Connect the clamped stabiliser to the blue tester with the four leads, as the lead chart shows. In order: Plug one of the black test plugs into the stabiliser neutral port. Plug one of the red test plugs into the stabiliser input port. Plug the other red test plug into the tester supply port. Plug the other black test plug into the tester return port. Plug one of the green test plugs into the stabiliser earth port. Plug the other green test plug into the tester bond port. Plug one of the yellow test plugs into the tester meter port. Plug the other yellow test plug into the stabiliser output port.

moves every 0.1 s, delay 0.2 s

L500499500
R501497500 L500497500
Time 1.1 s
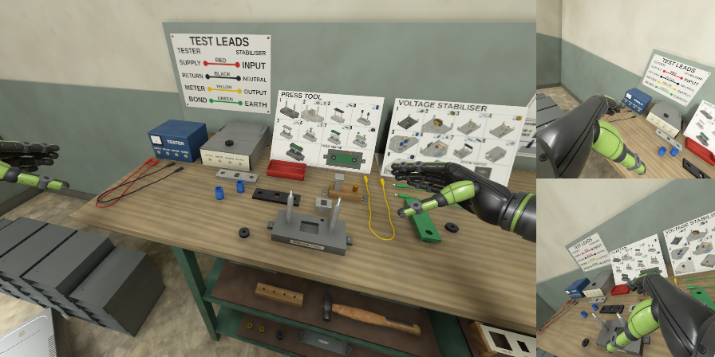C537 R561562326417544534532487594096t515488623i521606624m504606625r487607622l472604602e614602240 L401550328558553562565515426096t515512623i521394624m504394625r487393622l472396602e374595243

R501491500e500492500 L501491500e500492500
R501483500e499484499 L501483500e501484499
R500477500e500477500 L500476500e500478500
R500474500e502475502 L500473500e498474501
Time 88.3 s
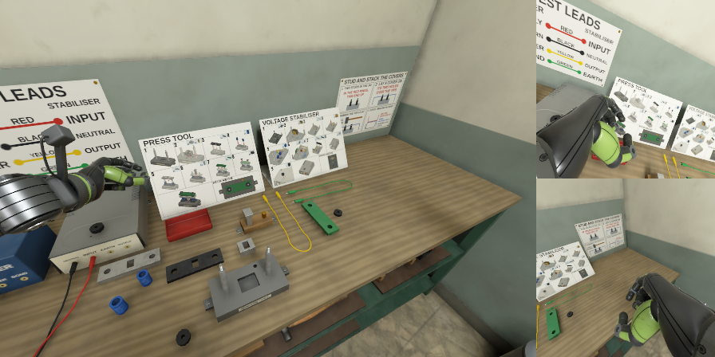C537 R644560335444575534552500585012t518528607i517566608m506543574r490540566l479539560e630558235 L426571352562550561570501428012t517472606i517433608m506457574r490460566l479461560e363557247

hold
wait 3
R499499498 L498499499
L497499498
hold
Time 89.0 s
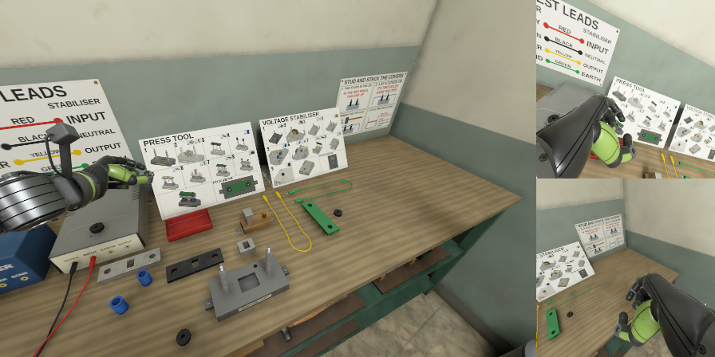C537 R644560335444575534552500585012t518528607i517566608m506543574r490540566l479539560e630558236 L427570353562550561570501428012t517472606i517433608m506457574r490460566l479461560e364554249

hold
hold
hold
B500498505
B500495515
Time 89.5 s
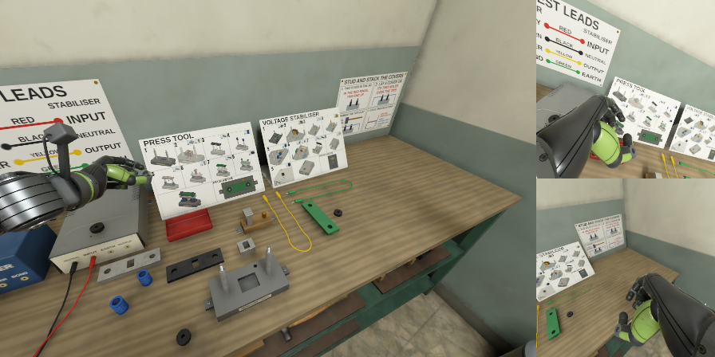C537 R644560335444575534552500585012t518528607i517566608m506543574r490540566l479539560e630558236 L427570352562550561570501428012t517472606i517433608m506457574r490460566l479461560e364555248

R499499499 B501492526
B501489536
L501499499 B501486546
B502483554
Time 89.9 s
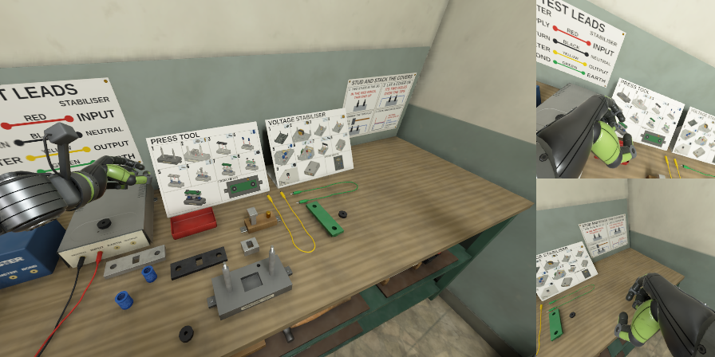C537 R644560335444575534552500585012t518528607i517566608m506543574r490540566l479539560e630558236 L427570352562550561570501428012t517472606i517433608m506457574r490460566l479461560e364555249

B502481561
B502479568
B503478572
B503477576
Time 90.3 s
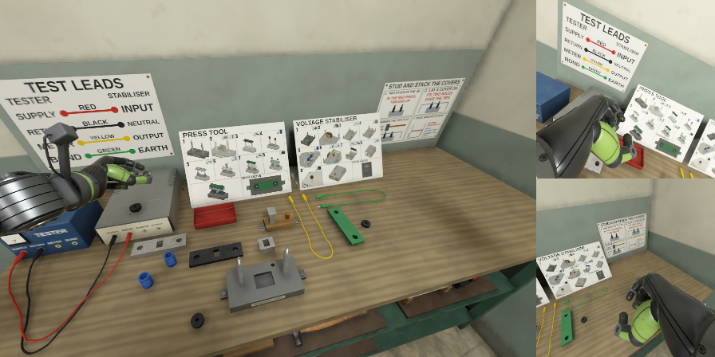C537 R644560335444575534552500585012t518528607i517566608m506543574r490540566l479539560e630558236 L427570352562550561570501428012t517472606i517433608m506457574r490460566l479461560e364555248

B503476579
B503475579
B503476577
B503477575
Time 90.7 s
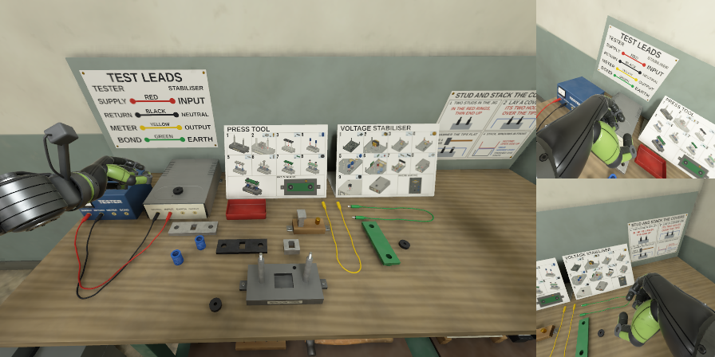C537 R644560335444575534552500585012t518528607i517566608m506543574r490540566l479539560e630558236 L427570352562550561570501428012t517472606i517433608m506457574r490460566l479461560e364555248

B503478571
B502480566
B502482559
B502484551
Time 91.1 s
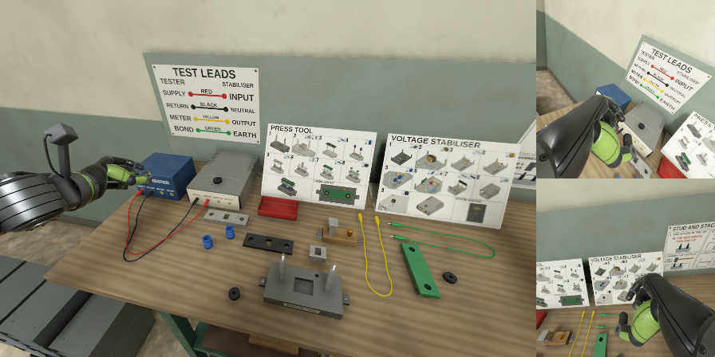C537 R644560335444575534552500585012t518528607i517566608m506543574r490540566l479539560e630558239 L427570352562550561570501428012t517472606i517433608m506457574r490460566l479461560e364555245

B501487542
B500490533
B500493523
B501496512
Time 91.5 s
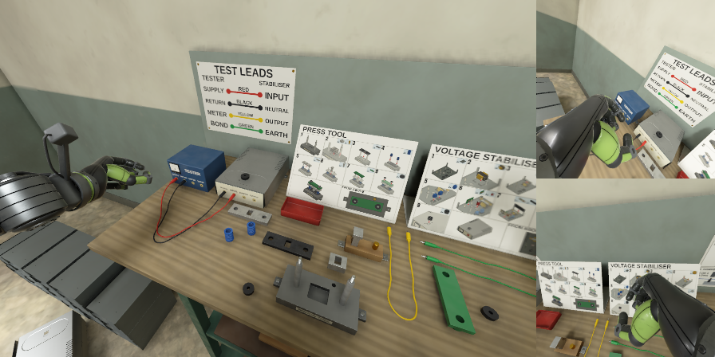C537 R644561335444575534552500585012t518528607i517566608m506543574r490540566l479539560e630558236 L427570352562550561570501428012t517472606i517433608m506457574r490460566l479461560e363555248

hold
hold
hold
hold
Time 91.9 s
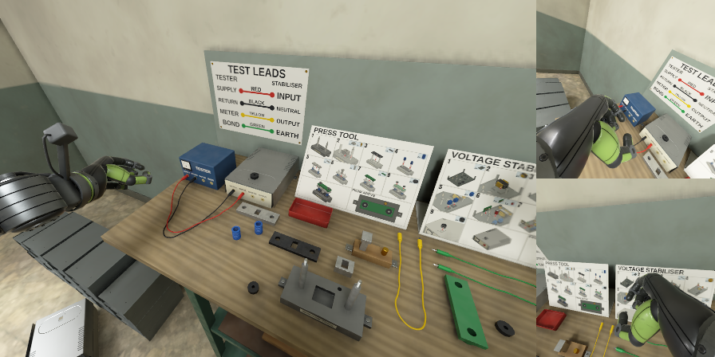C537 R644560335444575534552500585012t518528607i517566608m506543574r490540566l479539560e630558236 L427570352562550561570501428012t517472606i517433608m506457574r490460566l479461560e363555248

hold
hold
hold
hold
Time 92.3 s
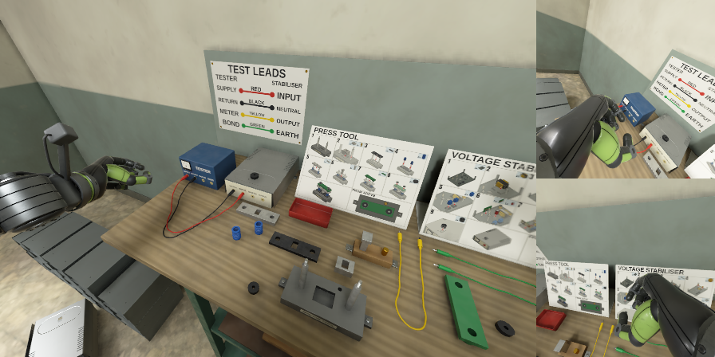C537 R644560335444575534552500585012t518528607i517566608m506543574r490540566l479539560e630558236 L427570352562550561570501428012t517472606i517433608m506457574r490460566l479461560e364555248

hold
R499504499
R499511500501500501500
R500522501501500502500
R501533501501500503500
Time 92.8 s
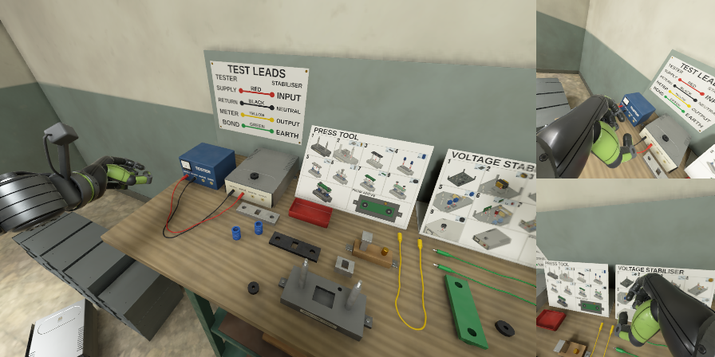C537 R644561335444575534552500585012t518528607i517566608m506543574r490540566l479539560e630558235 L427570352562550561570501428012t517472606i517433608m506457574r490460566l479461560e364555248

R500543503502500503500
R500550504
R500553504
R500554504500499499500
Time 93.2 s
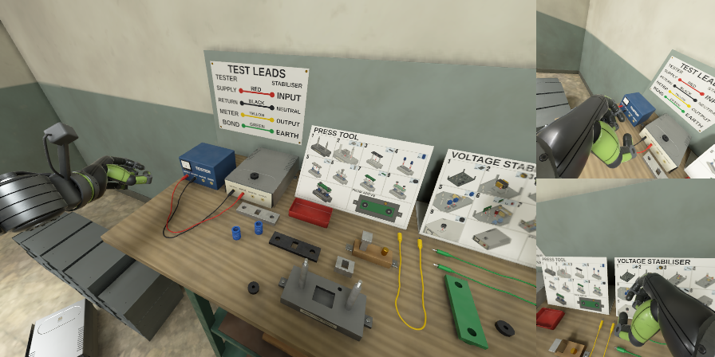C537 R644575337441573535552500586012t518528607i517566608m506543574r490540566l479539560e630559231 L427570352562550561570501428012t517472606i517433608m506457574r490460566l479461560e364555248

R500553505498499497500
R499552505497500494500
R499552505496500492500
R499549505496500492500
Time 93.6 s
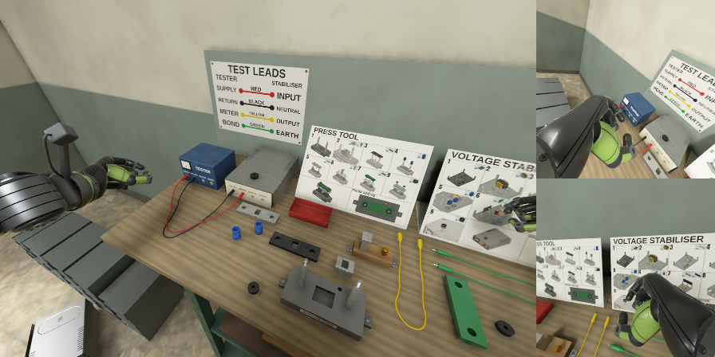C537 R645599339442574534551500586012t518528607i517566608m506543574r490540566l479539560e630564232 L427570352562550561570501428012t517472606i517433608m506457574r490460566l479461560e364555248

R498546506495500491500e496512515
R498542506495500491500e495512514
R498531506497500493500
R497524505497500495500
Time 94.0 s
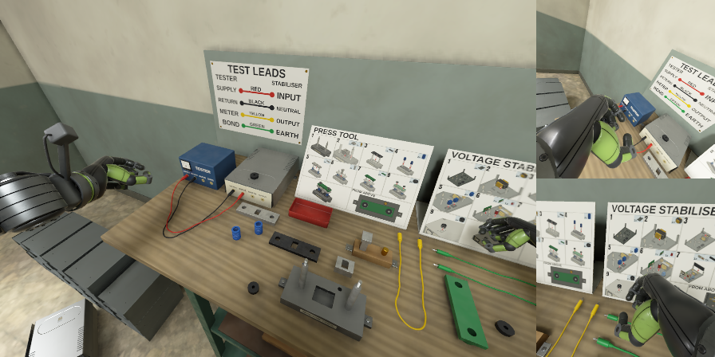C537 R644623342451583528551500586012t518528607i517566608m506543574r490540566l479539560e628571238 L427570352562550561570501428012t517472606i517433608m506457574r490460566l479461560e364555248

R497514503
R496507502500500498500
R497503500
hold
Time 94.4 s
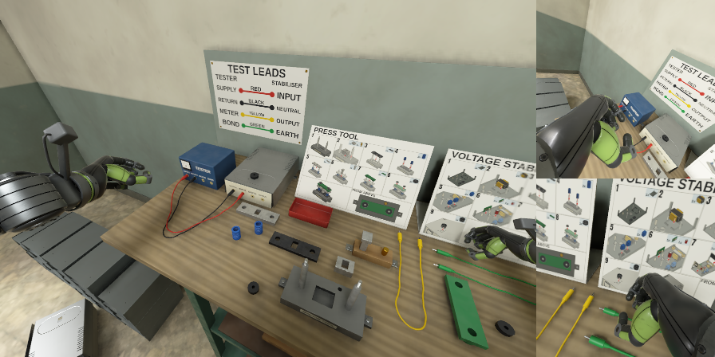C537 R644634344457587525551500586012t518528607i517566608m506543574r490540566l479539560e626576242 L427570352562550561570501428012t517472606i517433608m506457574r490460566l479461560e364555248

R499499499
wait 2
R497502501
R495507503
R491514506
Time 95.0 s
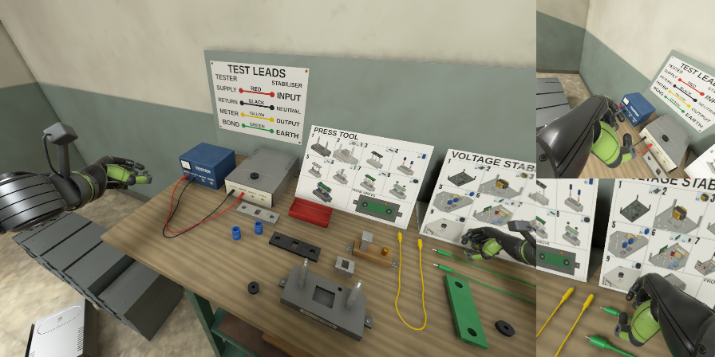C537 R643635344459588525551500586012t518528607i517566608m506543574r490540566l479539560e626576242 L427570352562550561570501428012t517472606i517433608m506457574r490460566l479461560e364555248

R489518509
R489519509
R491516506500500501500
R495510503
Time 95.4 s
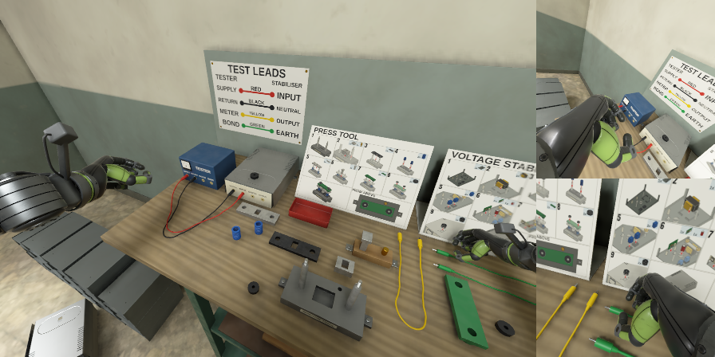C537 R640641347458587525551500586012t518528607i517566608m506543574r490540566l479539560e624580245 L427570352562550561570501428012t517472606i517433608m506457574r490460566l479461560e364555248

R498504501500500500500
R499501500
hold
hold
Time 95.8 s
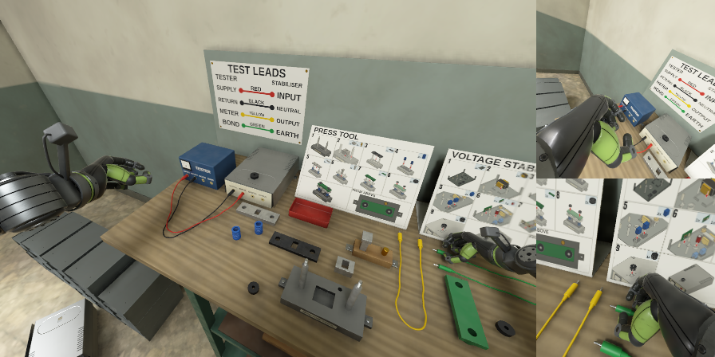C537 R638647349457587524550501586012t518528607i517566608m506543574r490540566l479539560e622583248 L427570352562550561570501428012t517472606i517433608m506457574r490460566l479461560e364555248

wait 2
R500500499
R500501499
R499503499
R499504499500500499500
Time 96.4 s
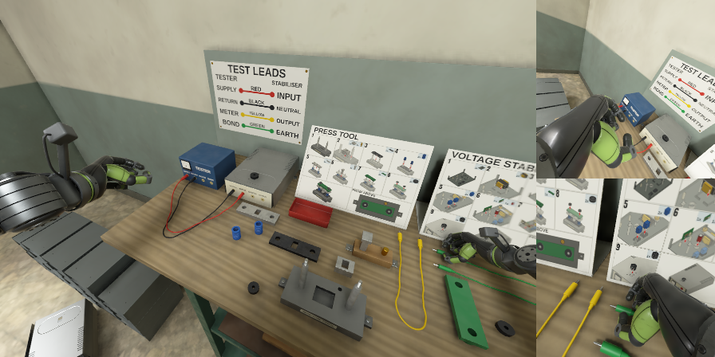C537 R638648349458587524551501586012t518528607i517566608m506543574r490540566l479539560e622584248 L427570352562550561570501428012t517472606i517433608m506457574r490460566l479461560e364555248

R499504499
R499504499
R499504499
R500504499
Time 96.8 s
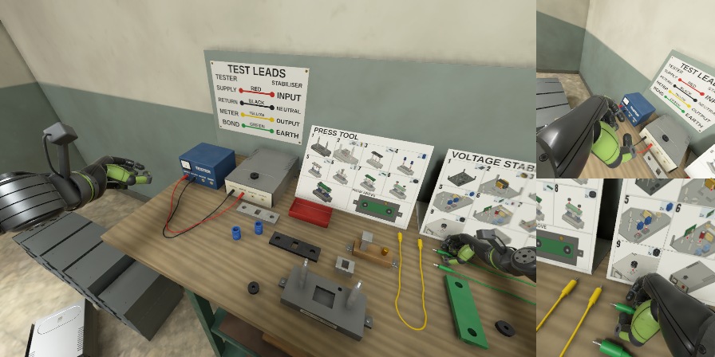C537 R638650349458588524551500586012t518528607i517566608m506543574r490540566l479539560e621585249 L427570352562550561570501428012t517472606i517433608m506457574r490460566l479461560e364555248

R500498499
R499498498t499500500i500501500
R500499499
hold
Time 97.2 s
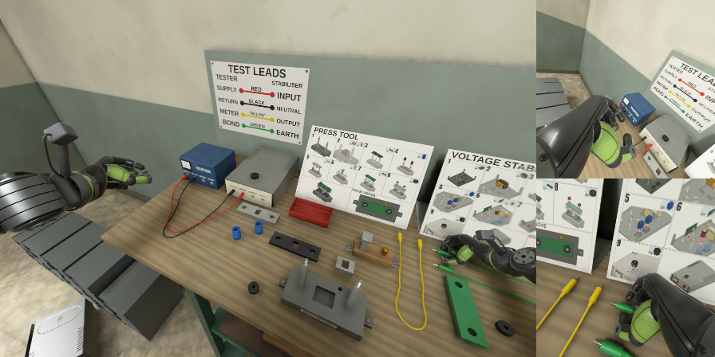C537 R638650349458588524550500586012t518528607i517566608m506543574r490540566l479539560e621585249 L427570352562550561570501428012t517472606i517433608m506457574r490460566l479461560e364555248

hold
hold
Rt500505500i500495500
hold
hold
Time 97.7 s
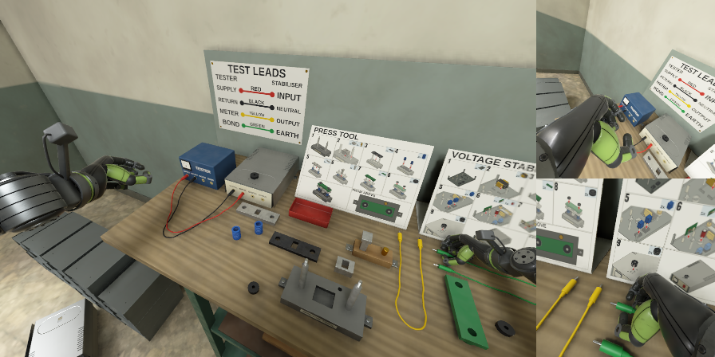C537 R638650349458588524551500586012t517528606i517566607m506543574r490540566l479539560e621585249 L427570352562550561570501428012t517472606i517433608m506457574r490460566l479461560e364555248

Ri500495500
Rt500501500i501495500
Rt500502500i501495500
Rt500503500i501495500
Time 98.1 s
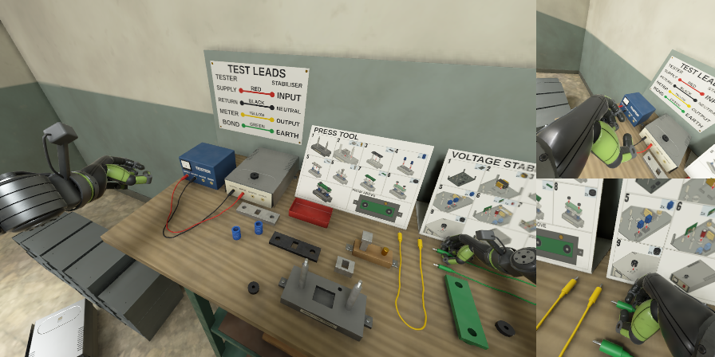C537 R638650349458588524551500586004t517533606i518560608m506543574r490540566l479539560e621585249 L427570352562550561570501428012t517472606i517433608m506457574r490460566l479461560e364555248

Rt500502498i500498498
Rt501506496i501494496m500500497r500500497l500500498
Rt502510494i502491494l501500497
Rm500500497r500500497
